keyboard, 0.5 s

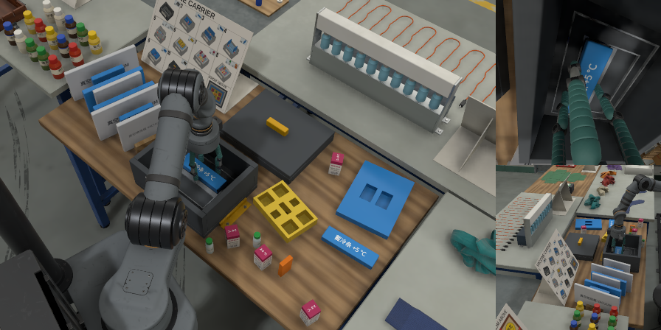R -113 1299 931, 0 100 0, 33 0 -94, 65. Base. Camera 1345, 1 81 59, 100 -2 0

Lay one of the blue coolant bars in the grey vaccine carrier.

> f5 x6
